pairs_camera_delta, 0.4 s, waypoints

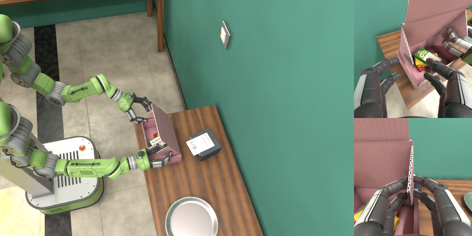R -36 156 1287, 95 -24 18, 30 83 -46, 0, tips 19 -7 145, 18 6 145, -18 5 144, -18 -8 146. L -145 -17 1354, 75 51 41, -31 83 -47, 55, tips 18 34 146, 18 -37 147, -18 -33 147, -18 33 147. Base. Camera 2104, 5 -48 -88

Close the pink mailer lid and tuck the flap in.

R: position x=-1 y=+0 z=+2 rotation rx=-0.3 ry=+0.3 rz=-0.2 grip=+1 thumb thumb_x=+0 thumb_y=+21 thumb_z=-13 index index_x=+0 index_y=-32 index_z=-21 middle middle_x=+0 middle_y=-27 middle_z=-17 ring ring_x=+0 ring_y=+34 ring_z=-24 | L: position x=-8 y=-60 z=-20 rotation rx=-0.9 ry=+6.2 rz=+12.6 grip=-3 thumb thumb_x=+0 thumb_y=+1 thumb_z=+0 index index_x=+0 index_y=+2 index_z=+0 middle middle_x=+0 middle_y=-1 middle_z=+0 ring ring_x=+0 ring_y=+1 ring_z=+0 | base forward=+0 left=+0 turn_left=+0.0
